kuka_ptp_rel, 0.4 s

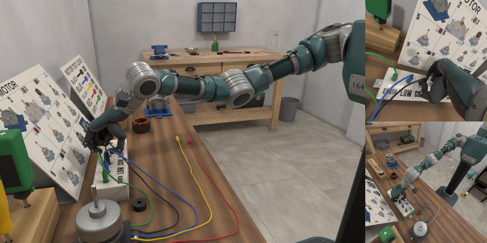R joints 64 11 -32 50 14 -75 43, 783 -155 891, 3 8 -100, 91 -41 -1, 9, tips 18 30 106, 18 64 108, 6 43 74, -10 41 65, -22 40 59. Torso joints 646. Base. Camera 773 449 1222, -29 -88 -38, -95 32 -1

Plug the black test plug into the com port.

PTP_REL {A1 -0.06, A2 -0.13, A3 -0.07, A4 -0.01, A5 -0.10, A6 0.02, A7 0.15}
SET_ring({ring_x 0.0, ring_y -1.1, ring_z 1.6})
SET_little({little_x 0.7, little_y -1.0, little_z 1.2})
